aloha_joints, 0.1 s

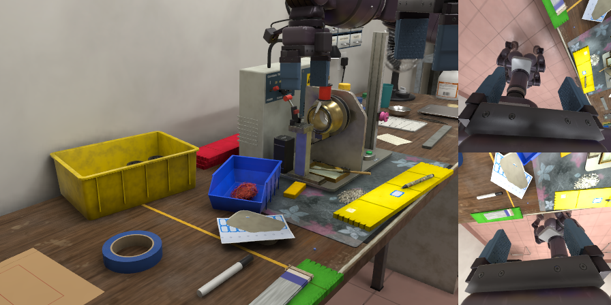R joints 59 97 -24 115 107 -92 84, 561 -383 311, -1 12 -99, -70 -71 -8, 94. L joints 116 32 -54 110 -75 107 -74, 483 -70 401, 0 0 -100, 0 -100 0, 94. Torso joints 154. Camera 761 462 468, -5 -94 -34, -100 6 0
[2.033, 0.566, -0.941, 1.911, -1.305, 1.875, -1.289, 1.00, 1.028, 1.696, -0.426, 2.013, 1.871, -1.606, 1.468, 1.00, 0.154]

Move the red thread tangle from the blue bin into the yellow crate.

[2.024, 0.565, -0.944, 1.910, -1.309, 1.871, -1.294, 1.00, 1.159, 1.689, -0.593, 2.005, 1.853, -1.570, 1.560, 1.00, 0.156]
